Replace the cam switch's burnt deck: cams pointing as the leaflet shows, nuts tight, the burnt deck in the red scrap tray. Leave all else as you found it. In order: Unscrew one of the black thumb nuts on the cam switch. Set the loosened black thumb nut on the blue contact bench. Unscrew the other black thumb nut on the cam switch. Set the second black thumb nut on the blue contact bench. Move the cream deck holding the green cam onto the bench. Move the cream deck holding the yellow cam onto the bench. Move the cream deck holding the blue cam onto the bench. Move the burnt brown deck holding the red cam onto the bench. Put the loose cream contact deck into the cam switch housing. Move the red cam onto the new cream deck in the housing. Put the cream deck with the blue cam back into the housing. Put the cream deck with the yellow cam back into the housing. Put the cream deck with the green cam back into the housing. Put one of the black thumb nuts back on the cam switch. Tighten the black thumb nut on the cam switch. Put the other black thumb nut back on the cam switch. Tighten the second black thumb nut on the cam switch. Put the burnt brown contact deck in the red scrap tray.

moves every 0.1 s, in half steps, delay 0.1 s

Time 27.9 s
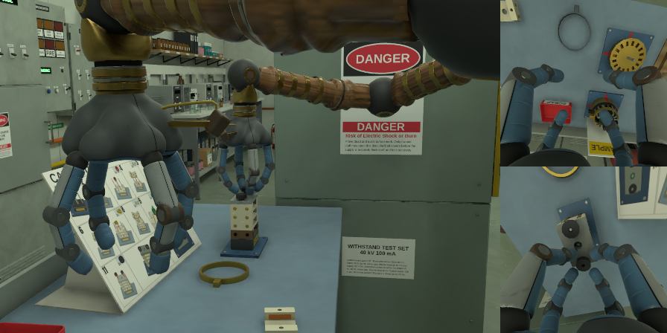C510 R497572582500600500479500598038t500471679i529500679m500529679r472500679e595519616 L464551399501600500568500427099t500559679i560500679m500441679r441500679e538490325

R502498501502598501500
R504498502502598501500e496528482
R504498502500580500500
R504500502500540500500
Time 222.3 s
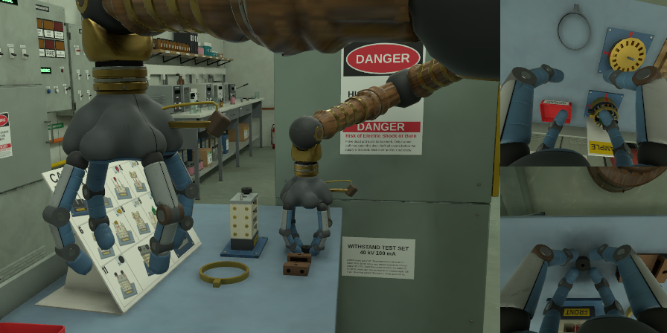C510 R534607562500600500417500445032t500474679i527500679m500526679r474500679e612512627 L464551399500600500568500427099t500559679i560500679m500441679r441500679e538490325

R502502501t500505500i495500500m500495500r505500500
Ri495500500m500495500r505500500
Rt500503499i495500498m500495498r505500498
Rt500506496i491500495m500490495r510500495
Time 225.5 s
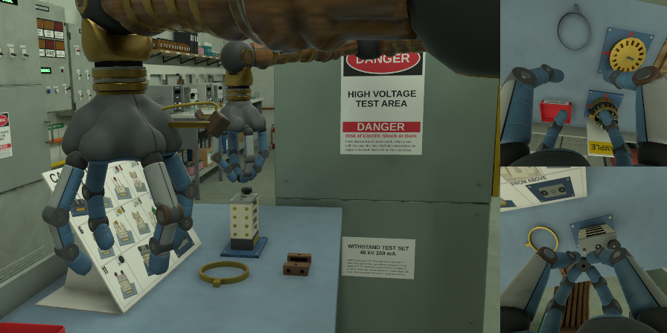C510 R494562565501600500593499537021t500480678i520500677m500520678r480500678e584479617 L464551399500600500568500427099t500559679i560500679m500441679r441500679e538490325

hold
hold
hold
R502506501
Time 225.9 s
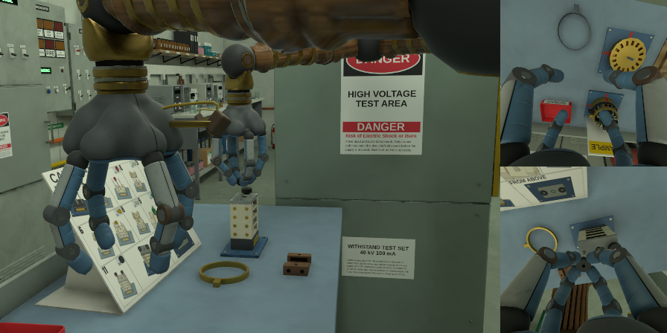C510 R494564565500600500593500538021t500480678i520500677m500520678r480500678e584480617 L464551399500600500568500427099t500559679i560500679m500441679r441500679e538490325

R504514502
R504520502
R504524502
R504522502
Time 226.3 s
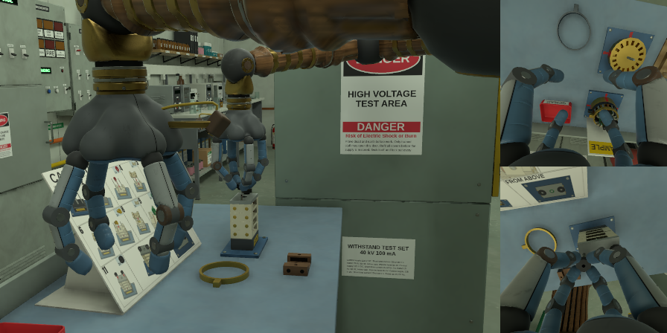C510 R494567565500600500593500538021t500480678i520500677m500520678r480500678e584482617 L464551399500600500568500427099t500559679i560500679m500441679r441500679e538490325

R504516502e492508494
R504510502e492504494
R504508500e495504497
R504506500t500509495i490499494
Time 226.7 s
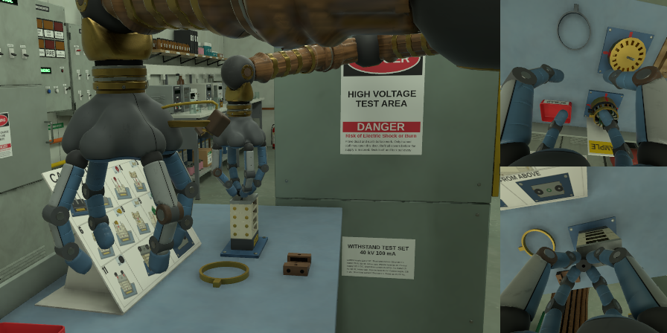C510 R494571565500600500593500537021t500480678i520500677m500520678r480500678e584484617 L464551399500600500568500427099t500559679i560500679m500441679r441500679e538489325

R502500501
hold
hold
R503504499500502500500t500510495i487500494m499486493r515500492
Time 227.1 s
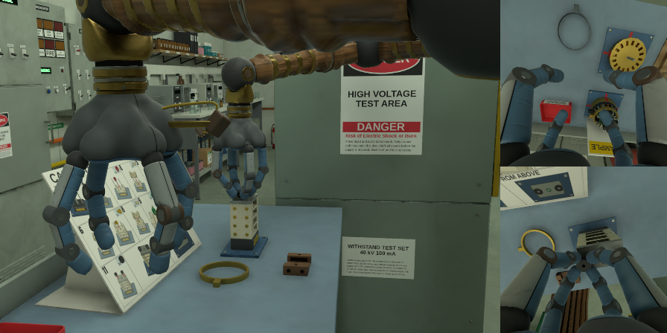C510 R494572565500600500593500538021t500480678i520500677m500520678r480500678e584484617 L464551399500600500568500427099t500559679i560500679m500441679r441500679e538490325

R503508499500506500500t500512493i485500492m499483491r517500490
R503506499500514500500i484500492r518499490
R503502499500526500500t500512493m498482490
R502502501500554500500e494506495
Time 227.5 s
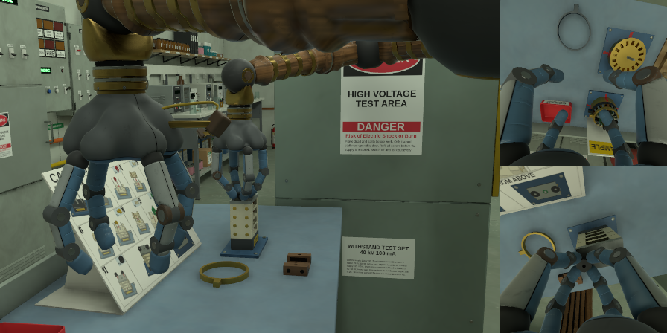C510 R494572565500600500595500530020t500481677i520500677m501521678r480500677e584485617 L464551399500600500568500427099t500559679i560500679m500441679r441500679e538490325

R502502501500580500500
R503502499499592502500e496504498
R503502499499594502500
R503500499500594500500e496508495
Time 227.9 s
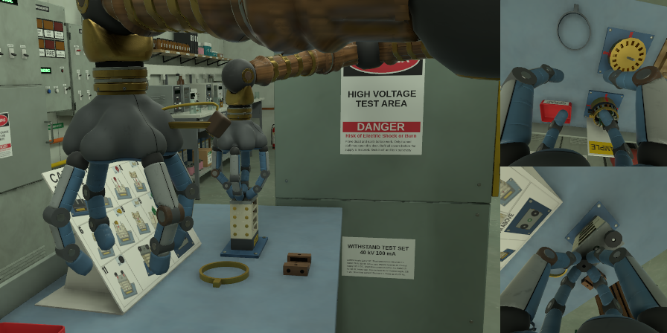C510 R494573565500600500596500471020t500481677i520500677m501520677r480500677e584485617 L464552399500600500568500427099t500559679i560500679m500441679r441500679e538490325

R503502499500594500500
R503502499500594500500e494506495
R503500499500594500500
R501502498500594500500e495504497
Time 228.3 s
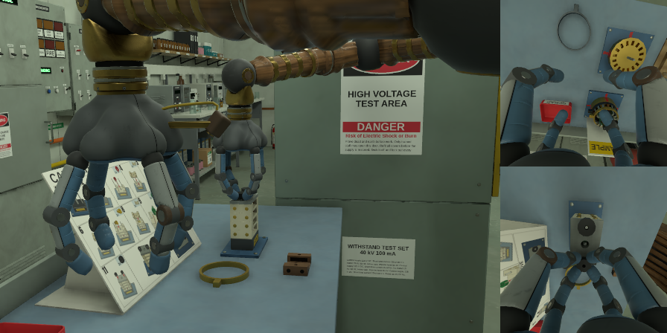C510 R494572565500600500554500416020t500480677i520500678m501520677r481500677e584486617 L464551399500600500568500427099t500559679i560500679m500441679r441500679e538489325

R503500499499592502500
R503500499499592502500i483502491m497483491r516498491e497506496
R503502499498594499500
R501502498500594500500e494506495
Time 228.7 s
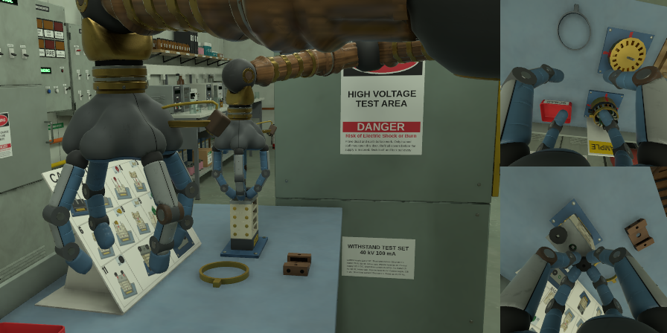C510 R494572565500600500486500401020t500480678i520500678m501520677r481500677e584487617 L464551399500600500568500427099t500559679i560500679m500441679r441500679e538490325

R501500498500594500500
R501500498500594500500e494510495
R501500498499594502500e496508495
R503500499499592502500e498502499
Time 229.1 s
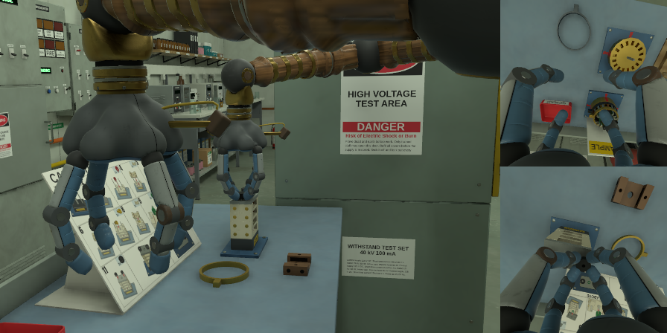C510 R494573565500600501425501434020t500480678i520500677m500520677r480499677e584488617 L464551399500600500568500427099t500559679i560500679m500441679r441500679e538490325

R503500499499592502500
R501500498500594500500
R500500500498594499500e497508496
R502500501499594502500
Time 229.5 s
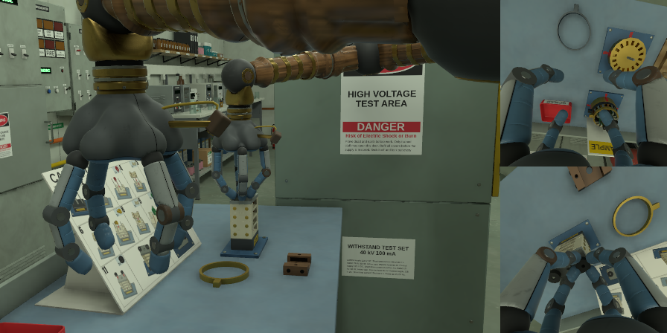C510 R494573565500600501400500499020t500480678i519500677m499520677r480499678e584489617 L464551399500600500568500427099t500559679i560500679m500441679r441500679e538490325

R503500499499594502500e496510495
R503500499500594500500
R501500498500592500500e494510495
R501500498499592502500i485500492r518499490
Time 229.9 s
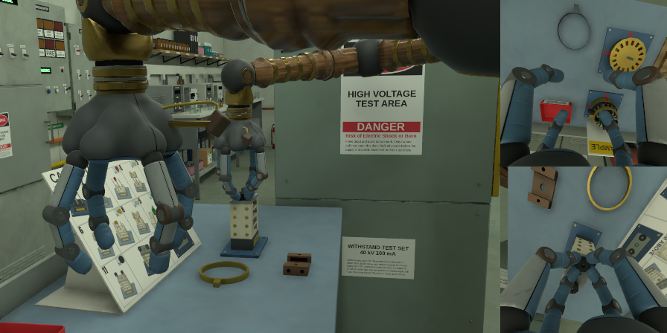C510 R494573565501600500423500564020t500480677i519500677m499520677r480499678e584491617 L464551399500600500568500427099t500559679i560500679m500441679r441500679e538490325

R503500499499594502500e496510495
R503500499500594500500
R503500499500594500500e494508495
R503500499499592502500
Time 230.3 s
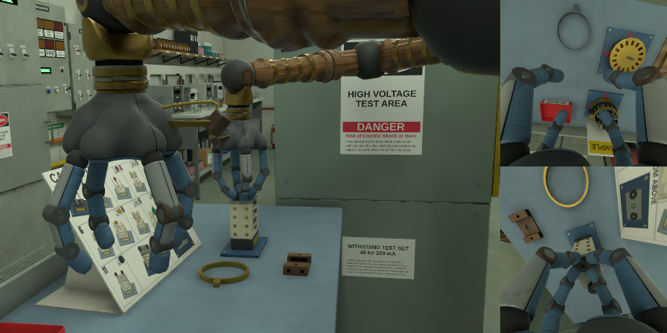C510 R494573565501600500484500599020t500480677i519500677m499520678r480499678e584492617 L464551399500600500568500427099t500559679i560500679m500441679r441500679e538489325

R503500499499592502500e498508499
R503500499500594500500
R503500499500590500500
R501500498500560500500e497506496
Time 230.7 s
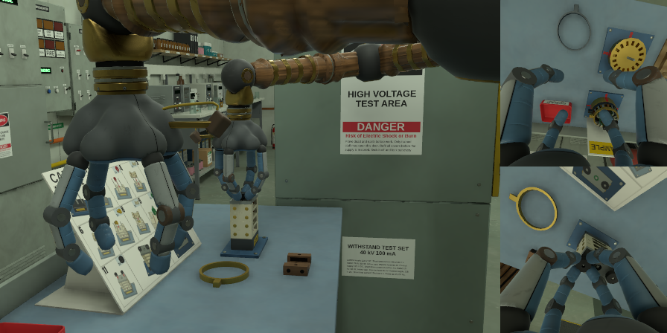C510 R494573565501600500552500585020t500480677i520500677m499520678r480499678e585494617 L464551399500600500568500427099t500559679i560500679m500441679r441500679e538490325

R503500499500524500500
hold
hold
Rt500510495i487500493m499485492r515499492
R503500499499494502500t500504498i494500497m500494497r507500497
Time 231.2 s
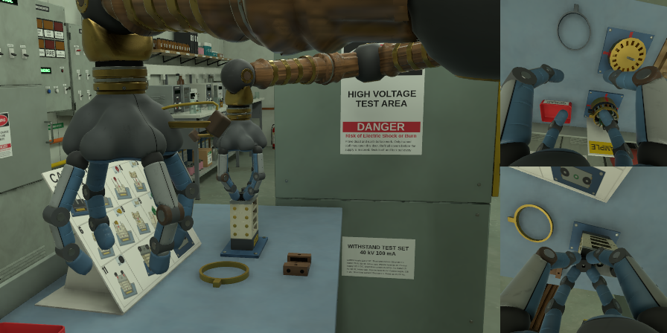C510 R494573565501600500567499574020t500480677i520500677m500520678r480499678e585494617 L464551399500600500568500427099t500559679i560500679m500441679r441500679e538490325

R501498498499482502500t500499500i501500500m500501500r499500500
R501496498500464500500t500499500
R503498499500438500500t500498500i501499500m500501500r498500500e495492497
R503498499500418500500t500498500i502499500m500501500r498500500
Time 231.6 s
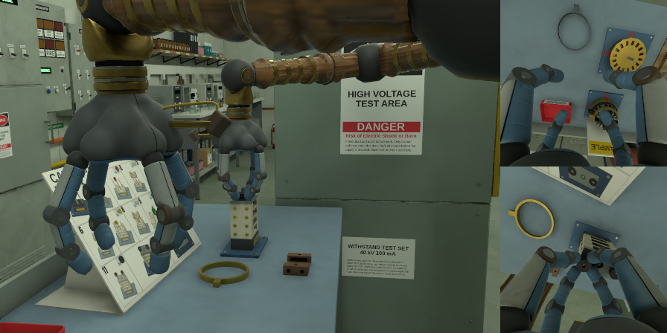C510 R494572565500600500557500582024t500479678i522501678m499523678r478500678e585494617 L464551399500600500568500427099t500559679i560500679m500441679r441500679e538490325

R502498501500408500500t500496500i504499500m501504500r496500500
R502498501500406500500t500495500i506499500m502505499r495500500e497496496
R504498502499408502500t500495501m502504500e496488498
R504498502500408500500i503500501
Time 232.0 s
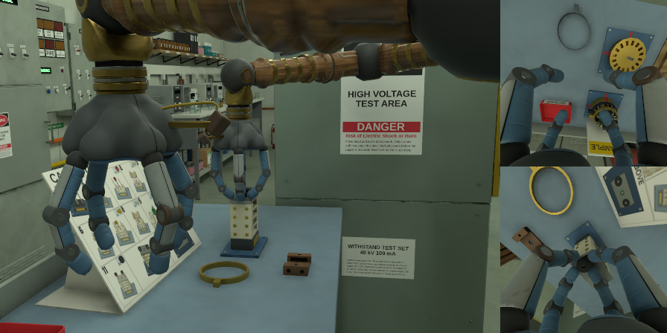C510 R494572565500600500494500600032t500475678i525500678m500526678r474499678e584493617 L464551399500600500568500427099t500559679i560500679m500441679r441500679e538490325

R504500502500408500500m500501501r499501501e495496497
R502496501498408499500
R504498502500408500500e496494498
R504500502500408500500
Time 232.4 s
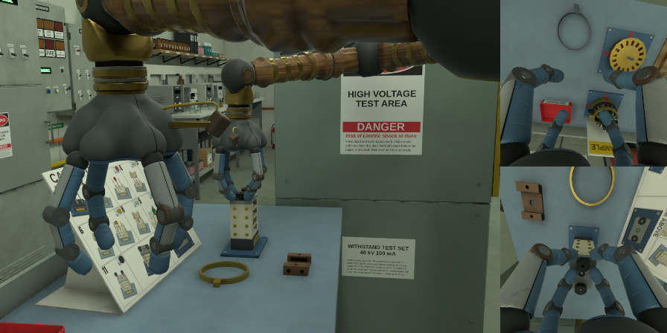C510 R494572565500600500431500572037t500472679i528500679m500529679r472500679e584491617 L464551399500600500568500427099t500559679i560500679m500441679r441500679e538490325

R504498502500408500500e492498494
R502498501500408500500
R503500499500408500500e492494494
R504502500500408500500
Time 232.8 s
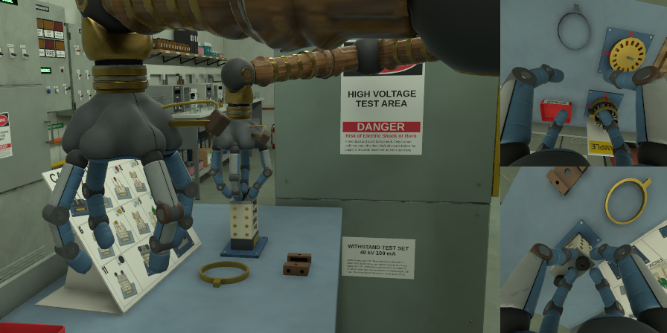C510 R494572565500600500401500510037t500472679i528500679m500529679r472500679e584489617 L464551399500600500568500427099t500559679i560500679m500441679r441500679e538489325

R502496501500408500500e495494497
R502498501500408500500
R502496501500408500500e496494498
R504496502500408500500
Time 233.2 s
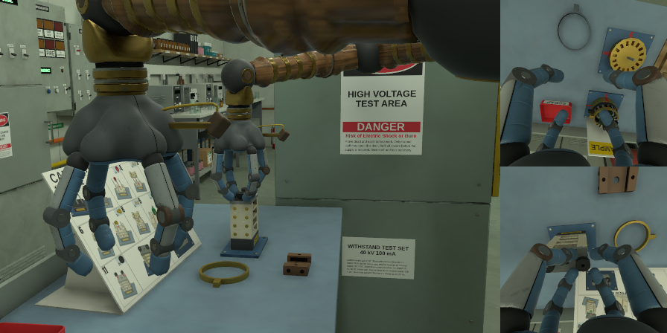C510 R494573565500600500418500443037t500472679i528500679m500529679r472500679e584489617 L464552399500600500568500427099t500559679i560500679m500441679r441500679e538490325

R504500502500408500500e494500495
R503500499500410500500
R503500499500410500500e495496497
R504500500500408500500
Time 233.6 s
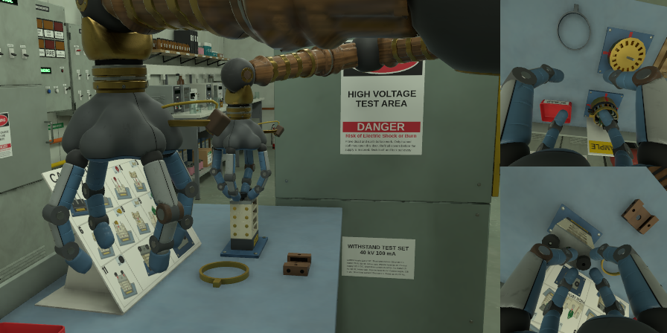C510 R494572565500600500473500404037t500472679i528500679m500529679r472500679e584487617 L464551399500600500568500427099t500559679i560500679m500441679r441500679e538489325

R504496502500408500500e497496496
R504496502500408500500r499500500
R504500502499408502500e495498497
R504502502499408502500
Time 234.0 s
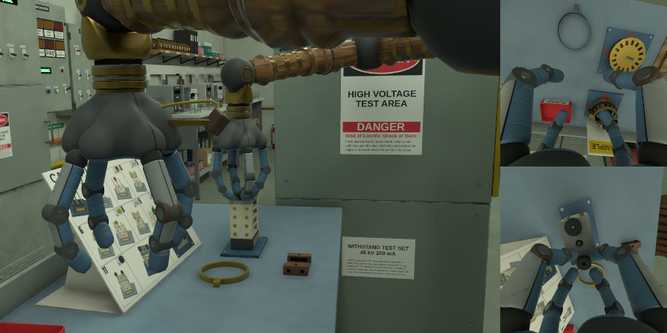C510 R494572565500600500542500409037t500472679i528500679m500529679r472500679e584486617 L464551399500600500568500427099t500559679i560500679m500441679r441500679e538489325

R502496501500408500500e496498495
R502494501500408500500
R502500501500408500500e492500494
R504502500500408500500
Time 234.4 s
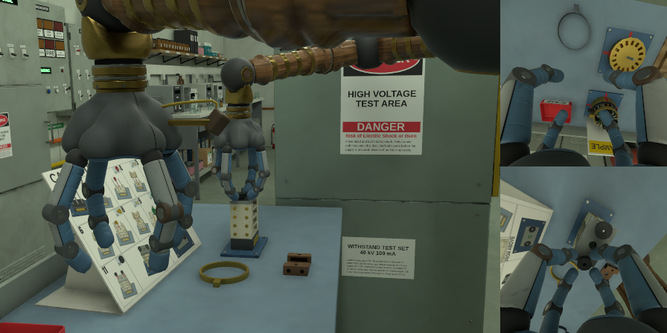C510 R494572565500600500591500458037t500472679i528500679m500529679r471500679e584485617 L464551399500600500568500427099t500559679i560500679m500441679r441500679e538489325

R502498501499408502500e496496498
R502498501499410502500
R504498502500440500500
R504496500500478500500
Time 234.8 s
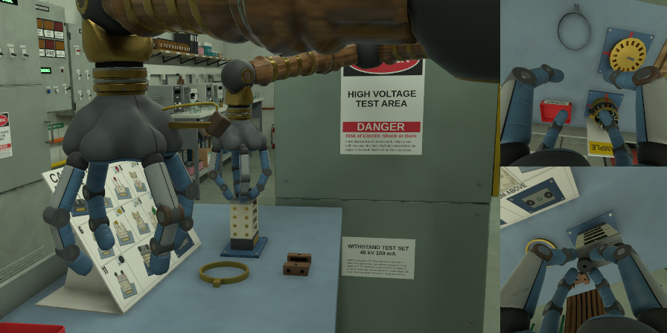C510 R494573565500600500596500527037t500472679i528500679m500529679r471500679e584485617 L464552399500600500568500427099t500559679i560500679m500441679r441500679e538490325

hold
R502498501
R502500501500500500500t500501500i498500500m500498500r502500500
Rt500505500i495500500m500495500r505500500
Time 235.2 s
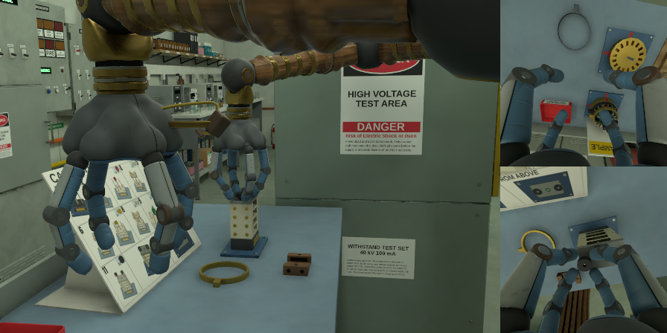C510 R494572565500600500593500536037t500472679i528500679m500529679r471500679e584485617 L464551399500600500568500427099t500559679i560500679m500441679r441500679e538490325

R504498502500502500500i495500500m500495500r505500500
R504498502500506500500t500505500i495500500m500494500r506500500
R504498502500508500500t500505500i495500500m500495500r506500500
R502498501499518502500t500503498i495500497m500495497r505500497
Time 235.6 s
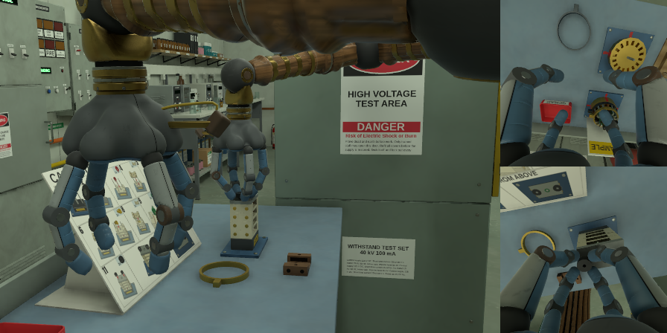C510 R494572565500600500594500534027t500477679i524500679m500524679r476500679e584485617 L464551399500600500568500427099t500559679i560500679m500441679r441500679e538490325

R502498501499532502500t500506496i489500494m500489494r510500494e496500495
R503498499500556500500t500508495i485500492m499485491r513499492
R503498499500580500500t500509495i485501491m499484491r515499492e493500496
R503496499500592500500t500509495i483501491m499482490r516499491
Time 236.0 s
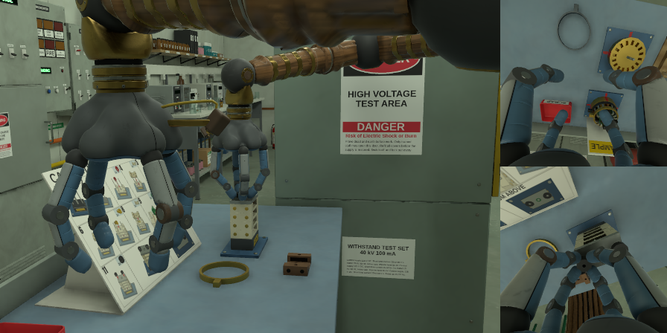C510 R494573565500600500600500509021t500480677i521499678m501521678r480501678e584485617 L464551399500600500568500427099t500559679i560500679m500441679r441500679e538489325

R503496499500596500500t500510495i482502490m498482490r516499491e496504495
R503496499500596500500
R503496499500596500500e495504497
R503496499500596500500i482503490r516498491
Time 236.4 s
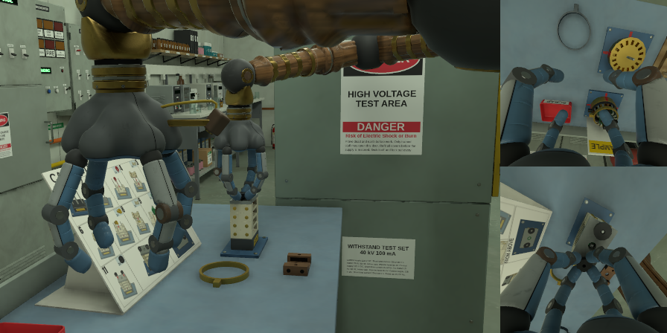C510 R494573565500600500581500442020t500481677i520499678m501521678r480501677e584486617 L464551399500600500568500427099t500559679i560500679m500441679r441500679e538489325

R501496498500596500500e494502495
R503496499500596500500
R503496499500596500500
R501496498499596502500e496508498
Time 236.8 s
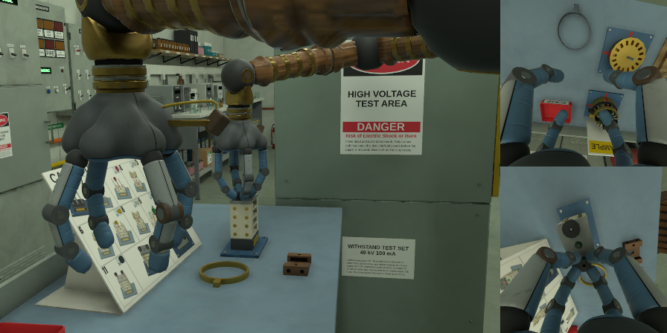C510 R494573565500600500521500402020t500480677i520499678m501520678r480500677e584486617 L464551399500600500568500427099t500559679i560500679m500441679r441500679e538489325

R501496498499596502500
R501496498500596500500e494506495
R501496498500596500500
R501496498500596500500e494506495
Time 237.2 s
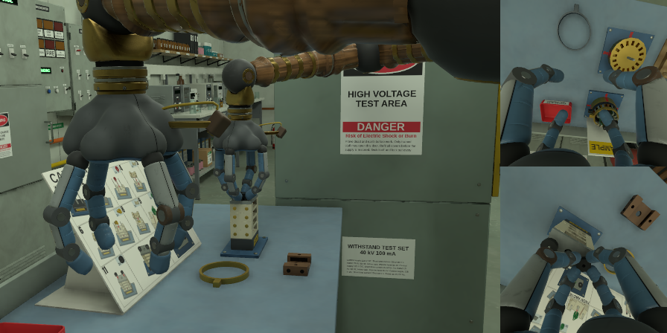C510 R494573565500600500450500413020t500480678i520499678m501520677r480500677e584488617 L464551399500600500568500427099t500559679i560500679m500441679r441500679e538490325

R501496498499596502500e496502498
R501496498499596502500
R501496498499594502500e497510496
R500496500497594501500
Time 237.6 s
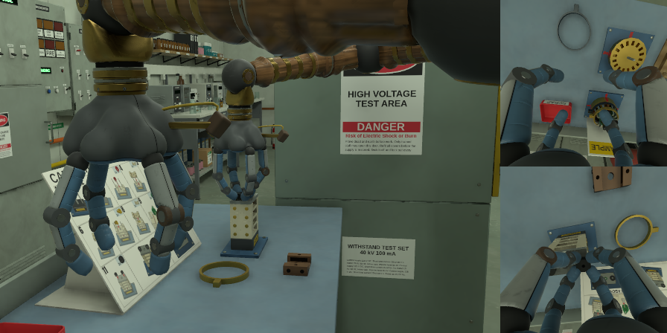C510 R494573565500600501405500469020t500480678i520499678m500520677r480499678e584488617 L464552399500600500568500427099t500559679i560500679m500441679r441500679e538491325

R500496500499596502500e494508495
R500496500500596500500
R500496500500596500500e494506495
R502496501499596502500t500511493i484504490m500484491r517500490
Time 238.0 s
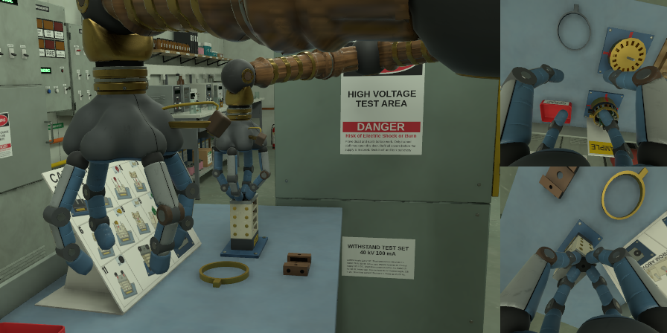C510 R494573565501600500408500539020t500480678i520499677m500520677r480499678e584490617 L464551399500600500568500427099t500559679i560500679m500441679r441500679e538490325

R503496499501596503500e500504500
R503494499499596502500
R500494500500596500500e496508495
R500494500500596500500
